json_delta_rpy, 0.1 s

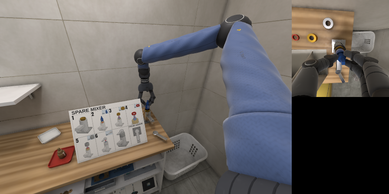R 751 -401 179, -1 -8 -100, -20 -98 8, 14, tips 0 -18 175, 15 19 177, -15 20 178. Base. Camera 136 -51 615, 77 -43 -48, -49 -87 0

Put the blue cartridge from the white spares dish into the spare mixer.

{"arm": {"position": {"x": 0.5, "y": 0.6, "z": -0.6}, "rotation": {"roll": -1.0, "pitch": 1.2, "yaw": -0.5}, "grip": 0.00}, "base": {"forward": 0.1, "left": 0.1, "turn_left": 0.1}}
